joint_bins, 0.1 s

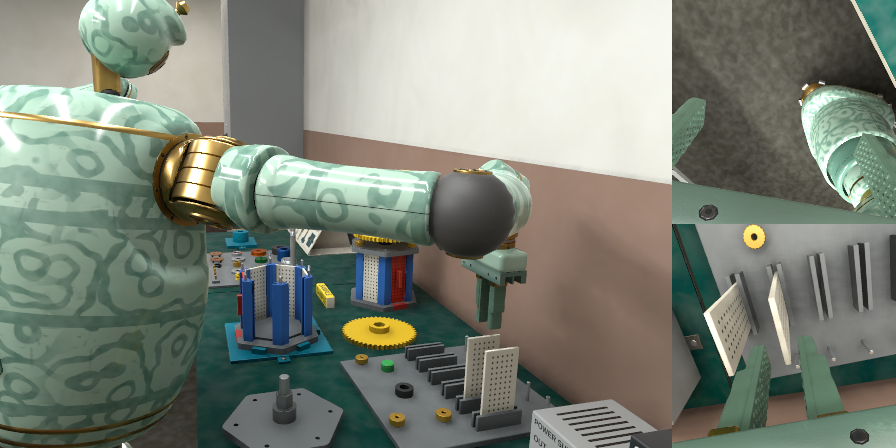R joints 73 86 -65 104 121 -106 -90, 417 -496 170, 1 0 -100, 63 78 0, 22. L joints 149 80 -117 118 156 -133 87, 382 399 323, 0 1 -100, 0 -100 -1, 110. Torso joints 270. Base. Camera -400 -737 487, 82 54 -20, 55 -83 1

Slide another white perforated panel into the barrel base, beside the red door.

127 128 127 128 126 131 126 51 128 128 128 128 128 128 128 255 128 128 128 128
